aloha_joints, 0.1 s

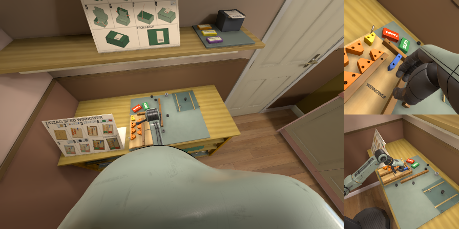R joints 6 3 113 2 -83 -2, 568 -27 99, -7 2 -100, 100 -7 -7, 26, tips 19 33 148, 30 79 150, 8 78 149, -13 48 79. Torso joints 748. Base. Head -20 57. Camera 96 -24 876, 52 -19 -84, -34 -94 0
[0.109, 0.055, 1.975, 0.033, -1.454, -0.032, 0.23, 0.019, 0.033, 0.148, 0.030, 0.079, 0.150, 0.008, 0.078, 0.149, -0.013, 0.048, 0.079, 0.748, 0.000, 0.000, 0.000, -0.350, 0.990]

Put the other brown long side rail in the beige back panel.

[0.062, 0.062, 1.959, -0.146, -1.450, 0.248, 0.23, 0.020, 0.033, 0.148, 0.030, 0.079, 0.150, 0.008, 0.079, 0.149, -0.014, 0.049, 0.079, 0.748, 0.000, 0.000, 0.000, -0.350, 0.990]
